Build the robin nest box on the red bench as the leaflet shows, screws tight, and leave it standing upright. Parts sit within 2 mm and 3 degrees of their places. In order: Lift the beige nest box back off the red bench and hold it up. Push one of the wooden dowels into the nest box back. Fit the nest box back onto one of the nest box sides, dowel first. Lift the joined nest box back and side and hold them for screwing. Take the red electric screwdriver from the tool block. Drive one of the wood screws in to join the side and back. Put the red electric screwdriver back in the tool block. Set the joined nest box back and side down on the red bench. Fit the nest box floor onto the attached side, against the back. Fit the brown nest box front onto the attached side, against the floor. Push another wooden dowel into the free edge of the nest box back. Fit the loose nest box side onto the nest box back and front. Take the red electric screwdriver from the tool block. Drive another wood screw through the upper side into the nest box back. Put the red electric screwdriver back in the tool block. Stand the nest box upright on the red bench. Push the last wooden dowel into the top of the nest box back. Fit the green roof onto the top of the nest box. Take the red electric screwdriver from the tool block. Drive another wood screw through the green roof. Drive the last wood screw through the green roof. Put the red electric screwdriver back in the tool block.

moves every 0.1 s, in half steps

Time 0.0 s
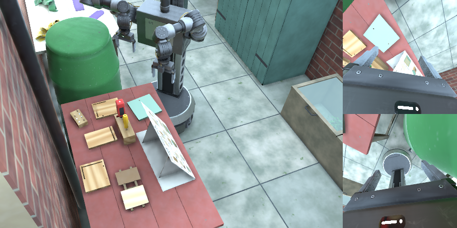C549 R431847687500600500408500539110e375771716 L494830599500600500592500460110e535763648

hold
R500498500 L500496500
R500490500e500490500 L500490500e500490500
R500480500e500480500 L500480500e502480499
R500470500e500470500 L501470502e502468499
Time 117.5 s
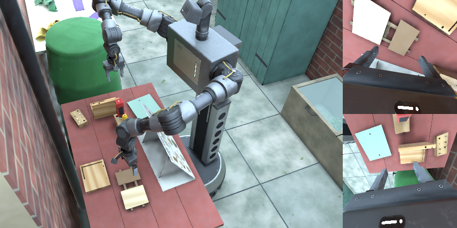C549 R426830596500600500413500451070e409739651 L455870471501600500445500583110e506767465

L534546380499530502500e539546463
L531542388500528500500e532546478
L524534411500522500500e517542487
L517522436497516501500e510528491
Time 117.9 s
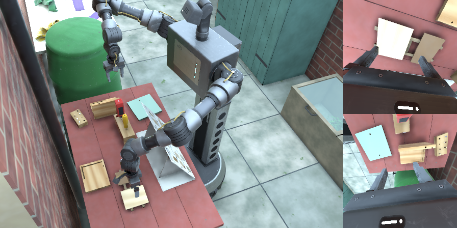C549 R426829596500600500413500451070e409739651 L461879448500600501461499592110e512776460

L507510469
hold
L500500500500500500500
hold
hold
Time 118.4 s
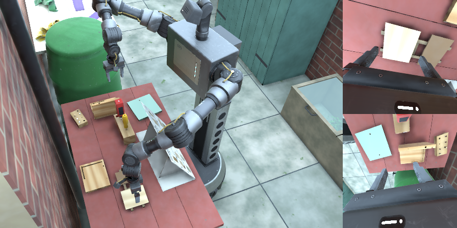C549 R426830596500600500413500451070e409739651 L462880444500600500465500594110e513778459

hold
L498520499
L499538497
L499550497
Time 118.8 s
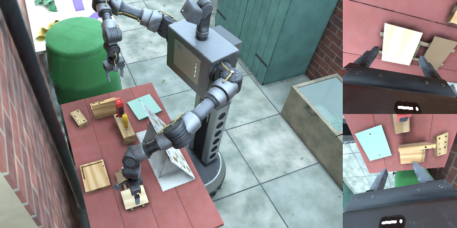C549 R426829596500600500413500451070e409739651 L462885444500600500465500594110e512781461

L497548497e490550522
L499536497e494540517
L500520500
L500512500
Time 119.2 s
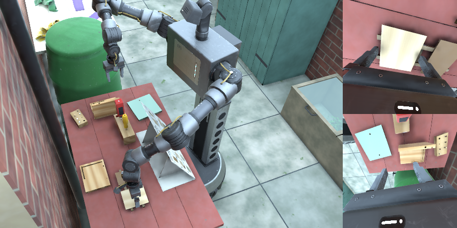C549 R426830596500600500413500451070e409739651 L462891444500600500465500594110e510788464

L502514501
L502514501
L500510500
hold
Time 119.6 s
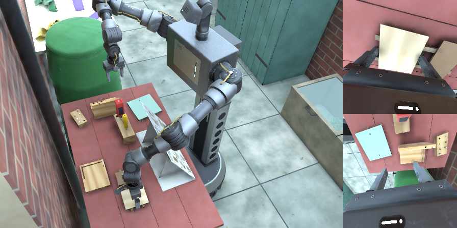C549 R426830596500600500413500451070e409739651 L462894444500600500465500594110e510790466

hold
L500500500
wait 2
L500500500500500500460
L500500500500500500460
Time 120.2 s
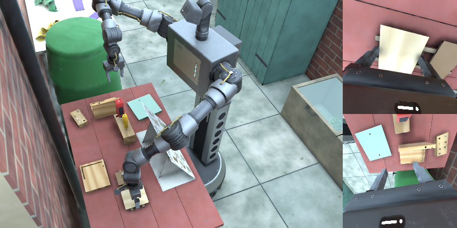C549 R426830596500600500413500451070e409739651 L462894444500600500465500594105e510791466

L500500500500500500460
L500500500500500500490
L500500500500500500490
L502500501500500500490
hold
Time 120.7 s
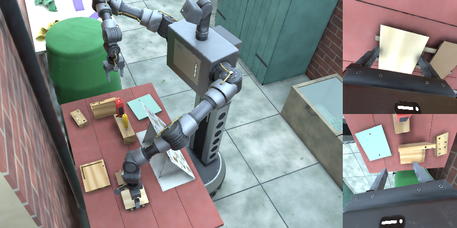C549 R426830596500600500413500451070e409739651 L462894444500600500465500594105e510791466

L500500500
hold
hold
hold
R507490481497490501471 L500476500
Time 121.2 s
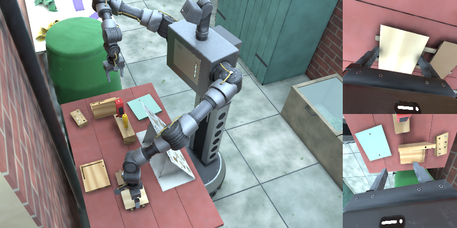C549 R426830596500600500413500451070e409739651 L462894444500600500465500594105e510791466

R514478456495478502500 L501454503499502502500
R524460424492462504500 L497448514504510508500
R533446399490450505500 L495456532512518515500
R539438382489442507500e516450412 L487444557517532528500
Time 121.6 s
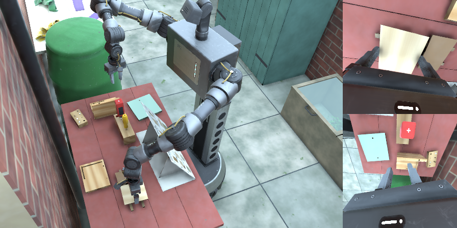C549 R430822583499600495427495431041e410734640 L461885447495600503471496596105e515782458

R538438380487440506500e524450413 L481426580522544538500
R540438380487440506500 L477412596526550544500
R539438384487440506500 L478406601529554547500
R539438384487440506500 L479404603529554547500
